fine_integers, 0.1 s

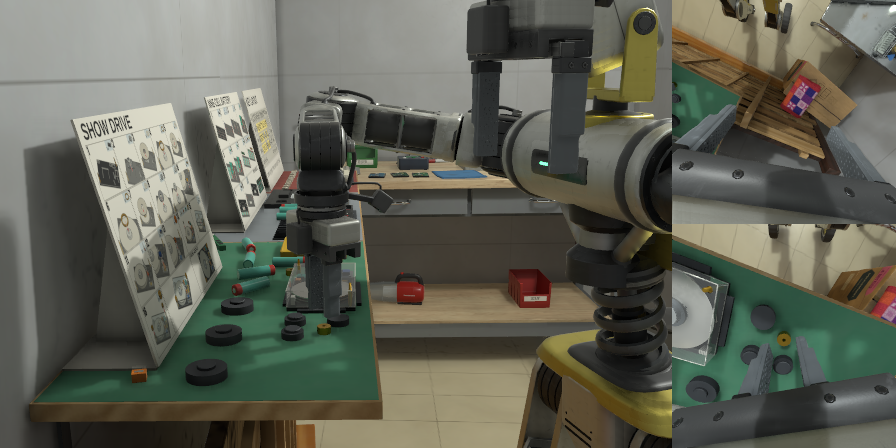R 398 -86 1050, 0 0 -100, -29 96 0, 30. L 310 240 1284, 0 0 -100, 0 100 0, 110. Base. Camera 608 734 1348, -26 -94 -22, -96 27 -2
39828,-8554,104964,4543,-31068,63,2960,30973,23974,128425,-21,31404,-9,11000,0,0,0

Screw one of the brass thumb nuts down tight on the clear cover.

39828,-8557,104364,4523,-31075,59,2960,30999,23975,128420,-18,31405,-1,11000,4,5,4
